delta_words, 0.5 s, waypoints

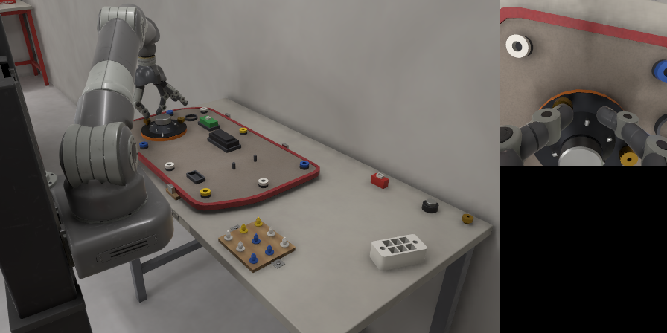R -364 572 1454, -3 100 0, 71 2 70, 26, tips 0 -24 174, 30 124 157, 0 25 178, -30 125 157. Base. Camera 1516, -1 48 87, 100 2 0

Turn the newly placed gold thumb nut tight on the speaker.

R right 4 up 8 near 2 tipaway 1 open 9t500493502i500500500m500502500r500500501 B500500501
